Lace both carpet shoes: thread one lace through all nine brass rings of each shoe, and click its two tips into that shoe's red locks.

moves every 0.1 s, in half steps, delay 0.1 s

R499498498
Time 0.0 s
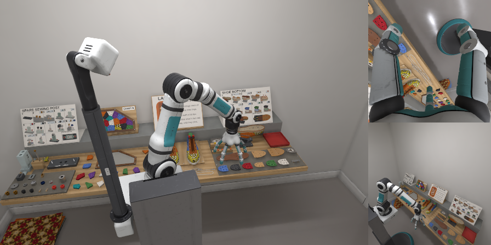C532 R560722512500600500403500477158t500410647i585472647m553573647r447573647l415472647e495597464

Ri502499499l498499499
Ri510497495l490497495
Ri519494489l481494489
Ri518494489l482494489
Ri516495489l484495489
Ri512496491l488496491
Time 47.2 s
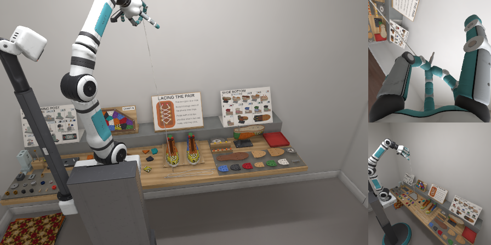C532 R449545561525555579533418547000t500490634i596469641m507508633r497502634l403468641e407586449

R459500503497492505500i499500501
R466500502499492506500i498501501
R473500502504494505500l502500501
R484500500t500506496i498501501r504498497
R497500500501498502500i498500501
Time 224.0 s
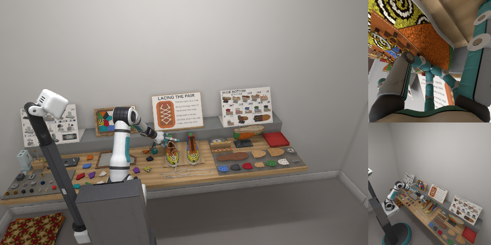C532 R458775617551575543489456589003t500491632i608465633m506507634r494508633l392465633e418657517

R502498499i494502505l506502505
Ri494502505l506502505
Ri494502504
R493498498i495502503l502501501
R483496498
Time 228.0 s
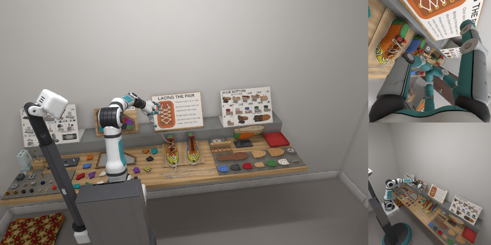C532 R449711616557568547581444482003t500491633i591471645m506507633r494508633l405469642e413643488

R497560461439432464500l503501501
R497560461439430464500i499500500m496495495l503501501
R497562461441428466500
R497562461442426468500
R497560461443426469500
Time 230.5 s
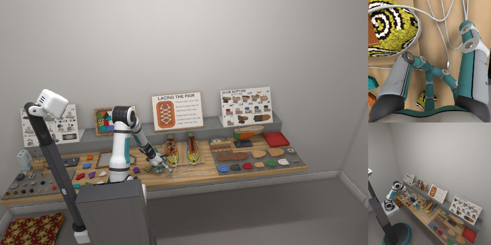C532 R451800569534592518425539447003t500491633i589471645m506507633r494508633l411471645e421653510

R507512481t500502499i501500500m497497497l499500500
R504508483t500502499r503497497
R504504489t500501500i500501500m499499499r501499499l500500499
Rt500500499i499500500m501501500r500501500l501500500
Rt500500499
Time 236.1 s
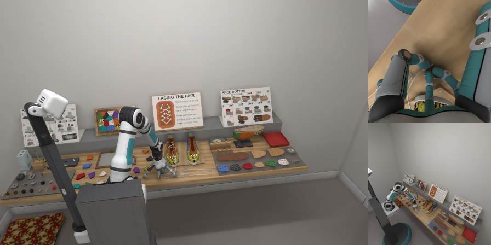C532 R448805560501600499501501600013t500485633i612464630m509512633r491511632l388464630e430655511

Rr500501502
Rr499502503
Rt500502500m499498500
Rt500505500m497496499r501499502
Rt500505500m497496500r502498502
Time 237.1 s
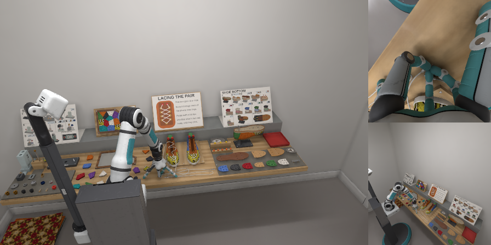C532 R448805561502600500501500600003t500490633i612464630m505506634r492509632l388464630e430655511

Ri494502505m498499496l506502505
Rt500504497l506502505
Ri494502505l506502505
Ri494502505r503497498l506502505
Rl506502504
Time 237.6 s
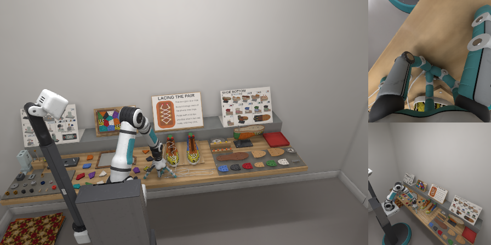C532 R448805560502600500501500600003t500491632i608465633m506506633r493509632l394466635e430655511

R497504497i494502505l506502504
R492498496i494502505l506502504
R482492494l507502504
R469492494i494502504l507502504
R464498494l507502504
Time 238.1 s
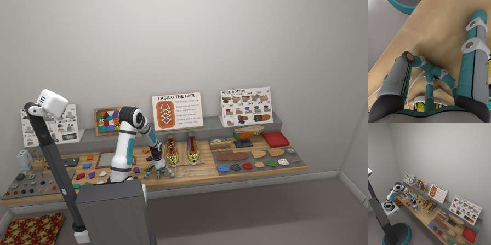C532 R446804560501600499501501600003t500491632i602467638m506506633r493509632l402468640e428654510

R473504496l506502503
R487510497i497501502
Rt500502499i501500499m499500498r501498499l499500500
R497508497t500497500i507498495m501503499r500501500l495498497
Rt500495500m503505499r498503500l490496493
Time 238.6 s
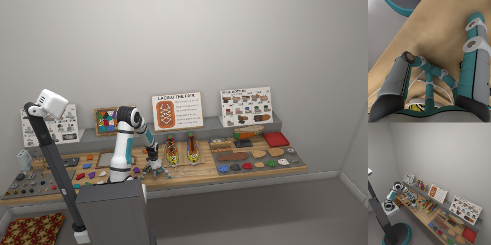C532 R441804560501600499501501600003t500491632i602467638m506506633r493509632l402469640e426654510

Rt500494501i505498496m502505500l490496493
Ri503499497l493497495
R502498499i503499497l492497493
R502488499502502499500i504499496l496499496
R503480497502504499500i506498495
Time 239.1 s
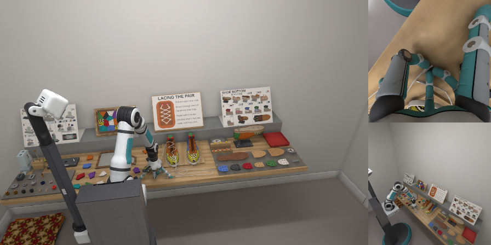C532 R441805560501600499501501600013t500485633i608465633m508512632r491512632l389464631e426654510

R509482498500512500500
R516490497500522500500i504499496
R519496497502528499500i501500499
R520496496502530499500
R519496497500528500500
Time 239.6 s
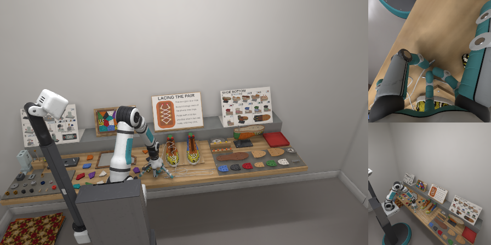C532 R443802559502600500516500599013t500485633i613463629m508512632r491512632l387464629e427653508

R514496499500524500500
R509498498500514500500
hold
hold
hold
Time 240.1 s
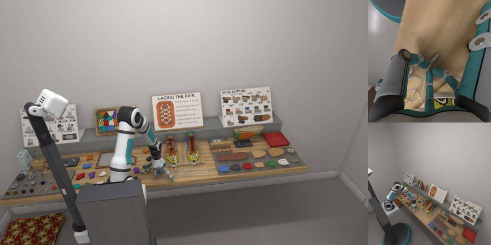C532 R446801559502600499532500595013t500485633i613463629m508512632r491512632l387463629e428653508

hold
R500502500501492502500
R500506500503484503500
R500510500503482503500
R500512500500486503500
R500514500501492502500
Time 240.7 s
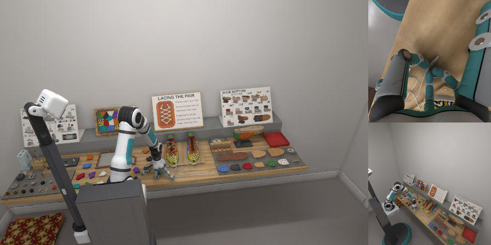C532 R446804560499600500521500598013t500485633i613463629m508512632r491512632l387463629e429654509

R499514498
R500508497500500500500
hold
Rt500504499m498497500r501499501
Rt500505500m497496500r502498502
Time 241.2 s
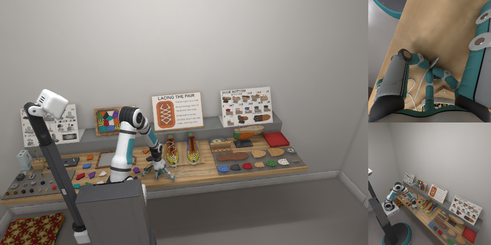C532 R446805560500600501520499598013t500485633i613463629m508512632r492511631l387463629e430655510

Rt500505500
Rt500505500m497496500r502497501
Rt500505500m497495500r503497500
Rt500505500m496495501r503497500
R498500494t500500499m499500499r504496500
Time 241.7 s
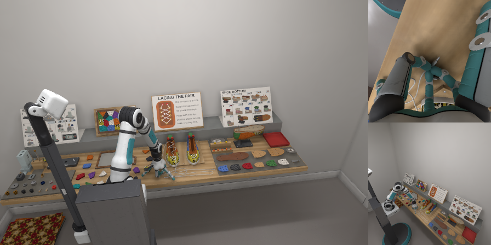C532 R447805560500600501520499598003t500492634i613463629m506507634r493508633l387463629e429654510

R496492493r504496500
R498484494r505495501
R499476498r505495500
R500474500r506495499
R502474499t500502499m497498498r503499497
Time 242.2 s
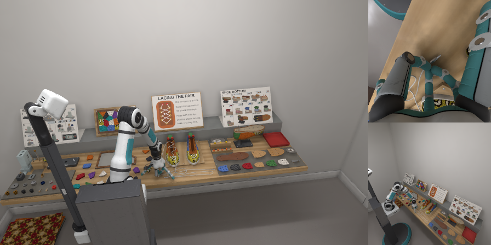C532 R446801560499600501520500598001t500491633i613463629m507508634r495504636l387463629e429653508

R502480499t500504497i496501503m496496496r504498495l504501503
Rt500505497i494502505m495496496r504497495l506502505
R500498497t500504497i494502505l506502505
Ri494502505l506502505
Rt500502498i494502505m497498497r504498497l506502505
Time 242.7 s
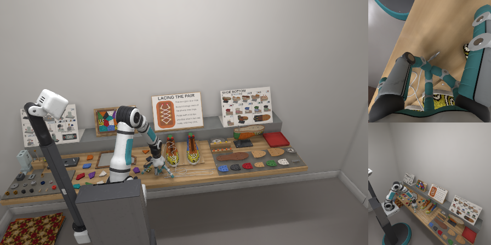C532 R446798560499600500520500598000t500492632i606466634m507507633r495503635l394466634e428651505

R502502499t500501499i496501503m497498498r503499498l504501503
R500510500t500498499i502499498m499501498r500503498l498499498
R499518498t500494500i508497493m502504499r497508499l492497493
R500522497t500494500i509497493m502504499r496509499
R500522497m501503500r498506499
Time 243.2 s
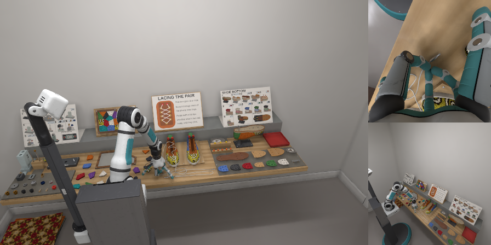C532 R446802560499600500520500598009t500487632i610464632m508510632r493509633l391464632e429653508

R500520497i503499497l497499498
R502512499500500500500
R502504499l499500499
R500498497
R502492499i502499498r499501501
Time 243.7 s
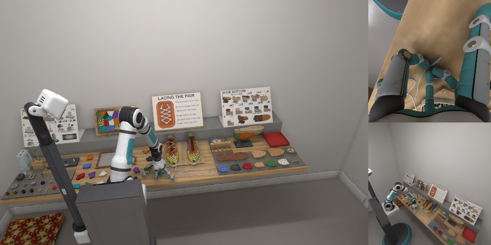C532 R446804560499600500520500598012t500486632i609464633m508511632r492511632l388464630e429654510

R504488499l499500499
R504486499i502499498
R503488497i504499496
hold
hold
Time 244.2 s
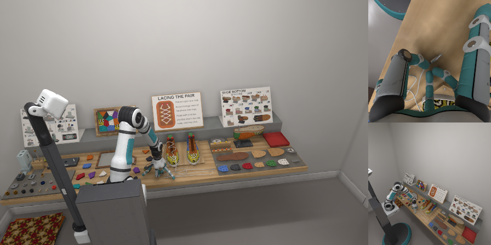C532 R447802560499600500520500598013t500486632i609464633m508511632r492512632l388464629e429653509

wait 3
R496500498500512500500
R492502496499524498500
R491506495499526498500
R492508496500522500500
R495512497502512499500
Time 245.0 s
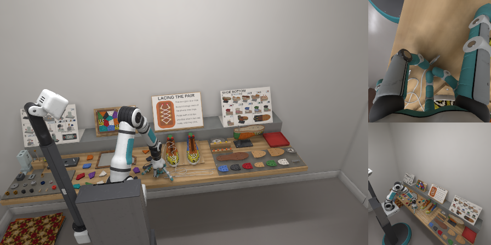C532 R445803559500600499533501594013t500486632i609464633m508511632r491512632l388464629e428653509

R499514498502504499500
R500510497
Ri506498495
Rt500503501i504499497m498498501r502498501
Rt500504501m497497501r502497501
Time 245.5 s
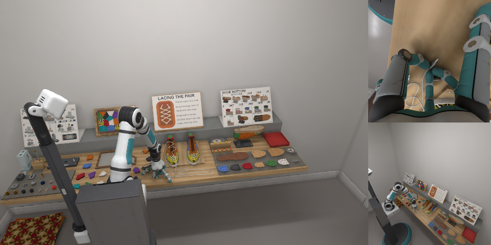C532 R445805559501600500538499592012t500486632i612464630m508511632r492511632l388464629e429654511

R500502497498500501500t500504500m497496500r503496500
Rt500505500m497496500r503496500
R500504497t500505500m497496501r504496500
Rt500499500m499500500r504496501
Rt500499499r505495501
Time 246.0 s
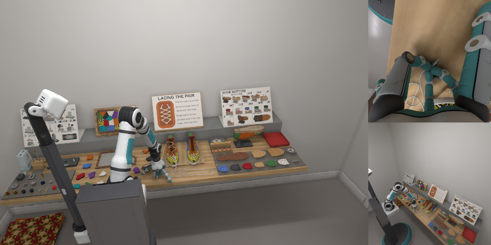C532 R445805559500600500538500592003t500491633i611464631m506507633r493507633l388464629e429654510

Rr506495500
Rr505495500
hold
Rt500502498m497499498r502500499l500500501
Rt500505497i499500501m496497497r503499498l502500502
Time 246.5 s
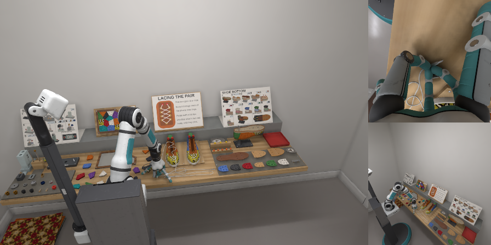C532 R445805560500600500538500592001t500489633i611464631m508507633r496502634l387464629e429654510

Rt500505496i495502504m495497496r504499497l506502505
Ri493502506l506502505
R499500496t500504497i494502505m496498497r503498498l506502505
R499490496i494502505l506502505
R500480497m496497497r504498497l506502505
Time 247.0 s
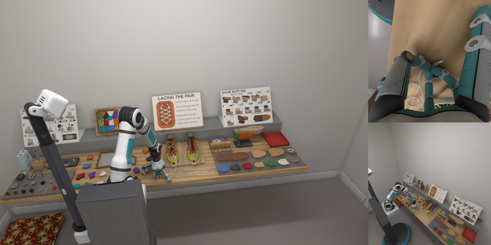C532 R445805559500600500539500592001t500490632i607465635m507507633r496503633l394465634e428654510

R502474499i495501503l506502504
R502474499t500503498i498501501m497498498r503499498l506502504
R500476497t500502499i501500499r503499499
R500482497i499500500m497499498l502500501
R502490499l499500499
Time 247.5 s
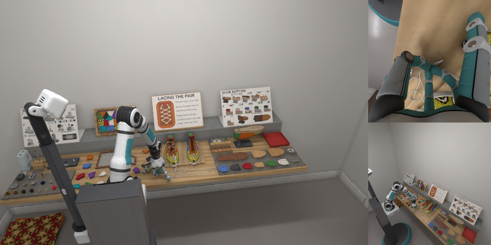C532 R445799559500600500538500592001t500490633i601467639m507507633r496503633l402468640e427652506

Rl498499498
Ri501500500m497498498l497499498
R500498497
R502492499i501500499
R504480505500498497500i501500499l499500500
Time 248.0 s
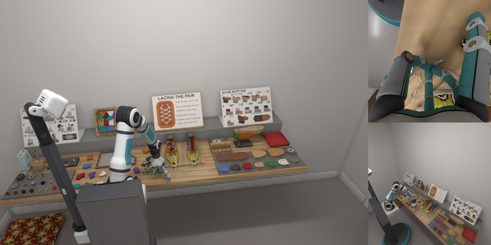C532 R445798559500600500538500592001t500490633i601467639m507507633r496503634l399467638e427651505

R515472518501496494500i501500499
R528468534500492490500
R540466545498490488500
R545462554497488487500
R543464552499488486500
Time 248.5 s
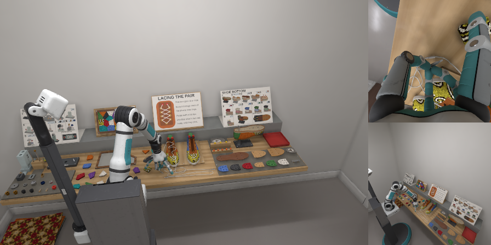C532 R450791566506600499533499594001t500490633i602467638m507507633r496503634l398467638e426650504

R536470543499490486500
R527478532500494490500
R519482523499496493500
R521482522498494494500
R524478529498492491500
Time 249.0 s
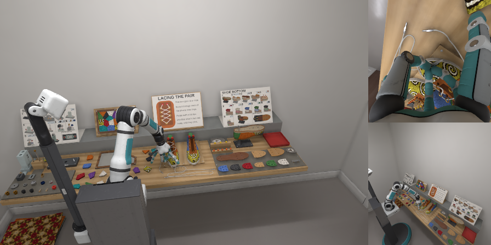C532 R460784577516599498526497597001t500490633i602467638m507507633r496503634l398467638e427652507

R533472540498490488500
R542466551497488487500
R543466552496488485500
R537470545497490487500
R525482536500494490500t500503498i499500501
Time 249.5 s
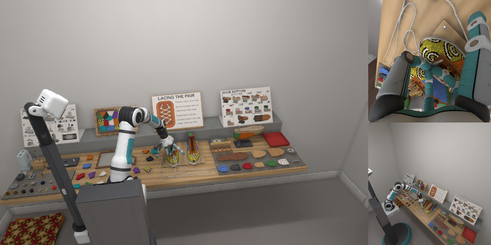C532 R470776590528596497515499599001t500490633i602467638m507507633r496503634l398467638e428656513

R513500528499496493500i498500501l501500500
R504512520
R497518515
R496514508i501500500
R497508503i501500499l499500500
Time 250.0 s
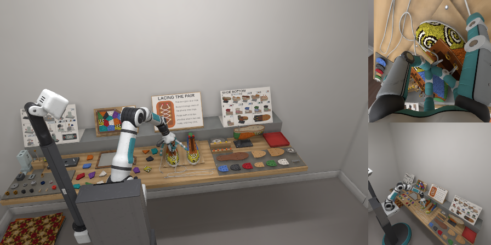C532 R473777596531595497513499599001t500490633i600467639m507508633r496503634l400467639e429660517

hold
R500498497i501500499
hold
hold
R497500500498496501500l500500499
R493500501497492503500
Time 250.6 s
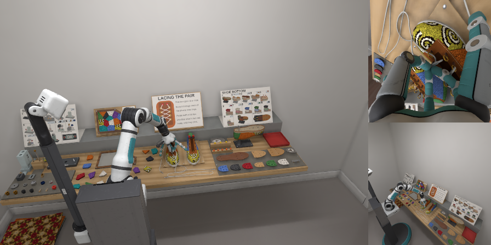C532 R472778597532595497512499599001t500490633i602467638m507508633r496503634l399467639e429660518

R493502501
R492502499503498503500l499500500
R493502498507500505500
R496502498509500505500
R499502498509500505500
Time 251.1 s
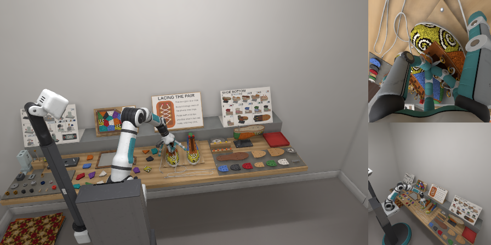C532 R470779597529596500509497600001t500490633i602467638m507507633r496503634l398467638e429659517

R499500498509498505500
R499500498511498507500
R499500496511498507500
R499500496511500507500
R497502497511500507500
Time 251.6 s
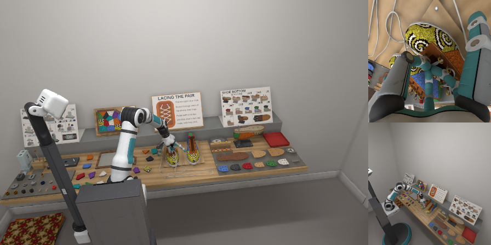C532 R470780597524597508508489599001t500490633i602467638m507507633r496503634l398467638e430658515

R497502497509498508500
R497502497508498506500
R496500498509498505500i499500501l501500500
R496500498511500507500t500503497i497501502m497497497r504498498l502500501
R497500497511500507500t500504497i495502503l503501502
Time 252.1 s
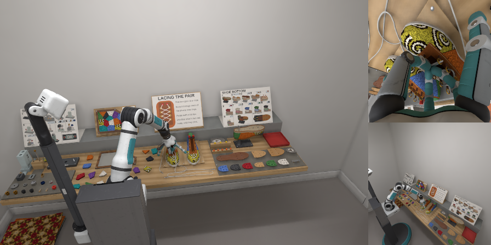C532 R469781597518597517509481598001t500490633i602467638m506508633r495503634l399467639e431656512

R497502497511500507500i494502504m497496497r504497497l506502503
R496502498511498507500t500504497i494502504l506502504
R496502498509498505500i494502503l506502503
R497502497509500505500i495501502r505497497l506502503
R497502497512500505500i496501502
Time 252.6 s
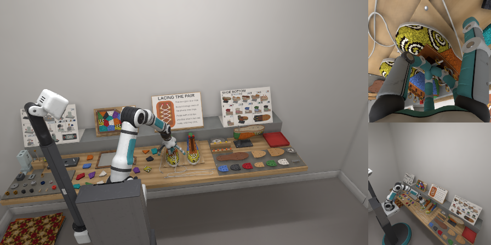C532 R469781598512596527510472595000t500490633i593470643m506508633r495503634l407470643e432654509

R495504497512500505500
R495504497511500507500i498501501
R495502497511500507500m497496496l501500501
R496502498511500507500
R493502498509500505500
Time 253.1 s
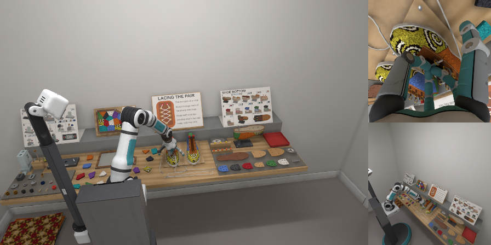C532 R468781598507593537513462592000t500490633i589471645m506508633r495503634l410471645e433653507

R493500498509500505500
R493500498512500505500
R494502499511500504500
R496500498505500503500
hold
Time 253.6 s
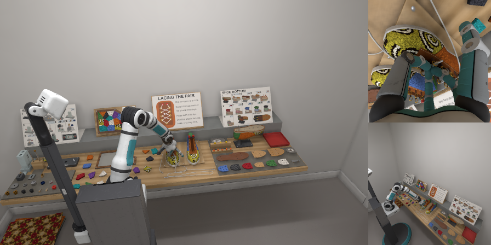C532 R467782598503589545515455588000t500490633i589471645m506507633r496502634l410471645e434653506

R499500498500500500500m497497497r504498497
Rt500503497i503499499l498499498
Ri504499498l497499498
Rt500502498i508497496m498499498r502501498l492497495
Rt500498499i515495491m501502499r499506499l487496492
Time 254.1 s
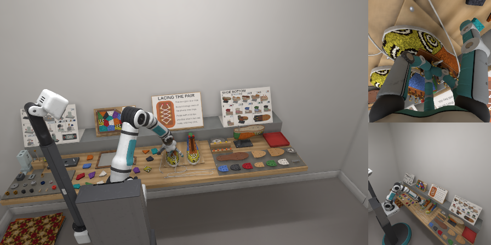C532 R466782598502589546516454588000t500490633i591471644m506507633r496502634l409470644e434653506

Rt500496500i516495489m502504500r496509500l483495489
Rt500495500i512496491m502504500r497509499l485495489
Ri509497492r498506500l490497492
Rt500499500m502503501
hold
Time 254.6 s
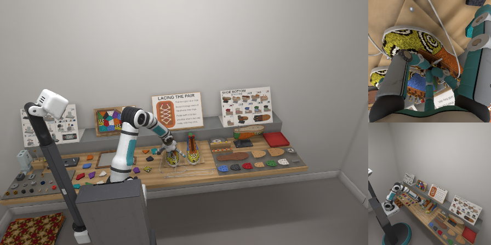C532 R466782598502589546516455588012t500485632i611464631m507510631r492512633l389464631e434653506

R500496500
R499486498499500498500m502502502
R497478497498498494500m502502502
R493476495493494485500m501500500
R491480495489490478500m500499500
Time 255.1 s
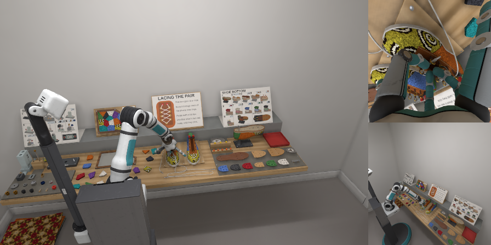C532 R466780598504589545514455588014t500485632i613464629m509512633r491512633l388464629e433652504

R492486496490488475500
R493492498491488474500
R493494498490486472500
R493496498491486474500
R493496498492488475500
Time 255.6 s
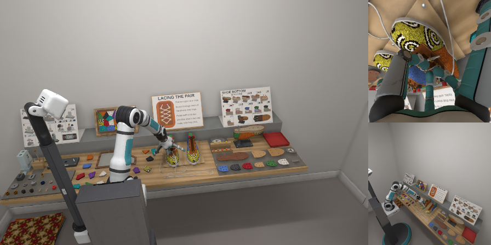C532 R464776597521590537492464593013t500485632i613463629m509512633r491512633l388464629e426650504

R494498499491490476500
R494498499491490476500
R491500502487486472500
R484500503483482464500
R479500507482480460500
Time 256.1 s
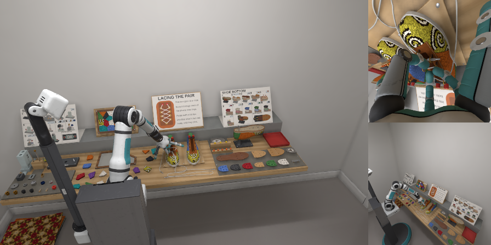C532 R462777598539587532474477594013t500485632i613463629m509512633r491512633l388464629e422651507

R477500506482482463500
R480500504487488475500
R486504501492492484500
R493504501
hold
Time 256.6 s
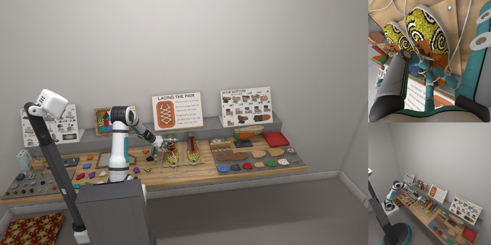C532 R458777599556578527459497591013t500485632i613463629m509512633r491512633l388464629e417654512

R500498497
hold
hold
hold
R503506497503506495500
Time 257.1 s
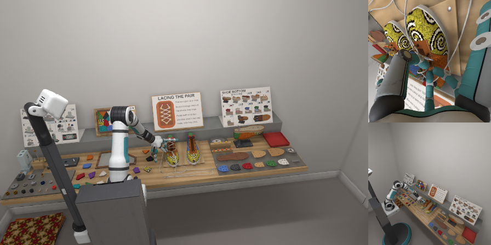C532 R457777599556578527459497591013t500485632i613463629m509512633r491512633l388464629e417654512

R503512495508514491500
R502516496511518488500
R506516498511518488500
R509520498508510491500
R512520498
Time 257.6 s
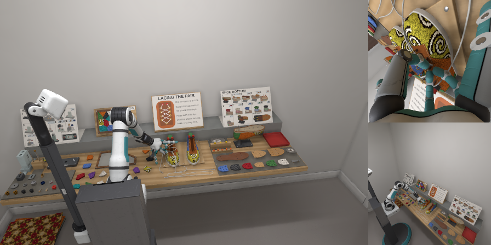C532 R459781599566571525471493595013t500485632i613463629m509512633r491512633l388464629e415657517

R512516498500502500500
R509510498
R503506497500500500500
Rr500499500
hold
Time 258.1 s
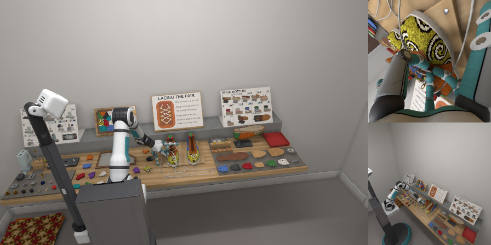C532 R460784599566571525471493596013t500485632i613463629m509512633r492512633l388464629e416660520

Rt500501501m498498500r501498500
Rt500505501m496496500r503496500
Rt500505500r503495500
Rt500506499m496495499r503495499
Rt500506499m496495500r504495500
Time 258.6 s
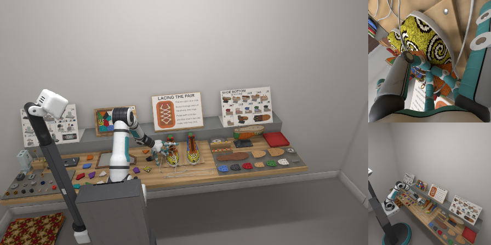C532 R460784599566571525471493596004t500491633i612463629m507508634r493508634l388464629e416660520

Rt500501500m495495501r504496500
Rt500502499m497498498r503498498
Rt500505497i498501502m495496495r504495495l502501502
Rt500508495i495502505m494495493r505494493l506502505
Rt500507495i494502505r506494494
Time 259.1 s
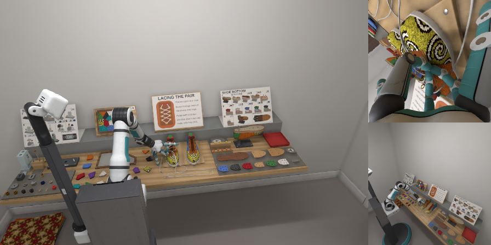C532 R460784599566571525471493596000t500493633i612464630m506505634r494507635l390464631e416660520

Ri494502505m495495494l506502505
Rt500504497i494502505m496497497r504496496l506502505
Rt500502498i494502505m497498498r503497497l506502505
Rt500502499i494502504r503498498l506502504
Ri495501503m496498498
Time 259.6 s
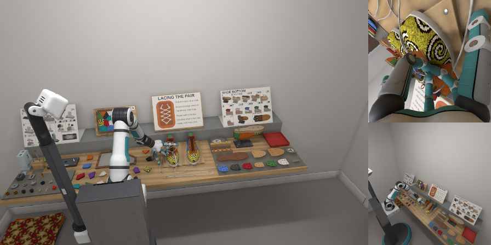C532 R460785599566571525471493596000t500494633i602467638m506504633r494505634l399467639e416660520

hold
Ri498501501l501500501
hold
Rt500500498i503499498m497500498r502499497l497499498
Rt500495499i509497494m500504499r500503498l491497493
Rt500492500i513495490m502507499r498506499l489496491
